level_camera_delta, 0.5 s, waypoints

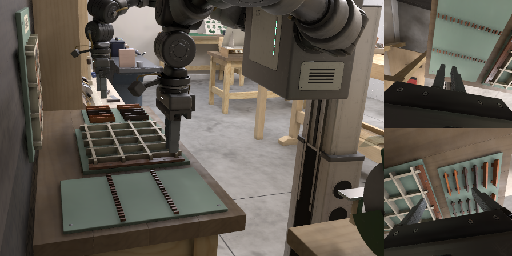R -311 320 1408, 0 100 0, -32 0 95, 110. L -32 302 825, 0 100 0, -33 0 95, 15. Camera 437, 1 30 95, 100 -4 0

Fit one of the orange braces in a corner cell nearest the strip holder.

R499559500500500500460 L500500500
